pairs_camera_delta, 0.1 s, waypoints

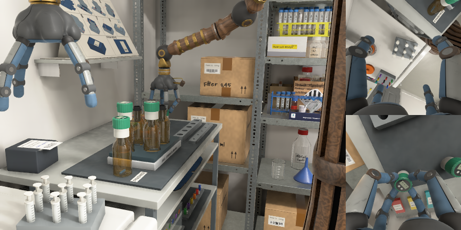R -45 -25 1615, -1 98 22, -99 2 -17, 44, tips 0 -32 178, 31 0 177, 0 31 178, -33 0 178. L -255 -43 675, -1 98 22, 50 -18 85, 195, tips 0 110 179, 110 0 179, 0 -110 179, -110 0 179. Base. Camera 398, 1 -98 -22

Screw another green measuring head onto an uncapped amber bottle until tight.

R: position x=+0 y=-26 z=-50 rotation rx=+0.2 ry=-22.8 rz=-5.1 grip=-14 thumb thumb_x=+0 thumb_y=+17 thumb_z=-8 index index_x=-23 index_y=+0 index_z=-12 middle middle_x=-1 middle_y=-27 middle_z=-14 ring ring_x=+27 ring_y=+0 ring_z=-15 | L: position x=+1 y=+0 z=+0 rotation rx=+0.0 ry=-0.6 rz=+0.0 | base forward=+0 left=+0 turn_left=+0.0
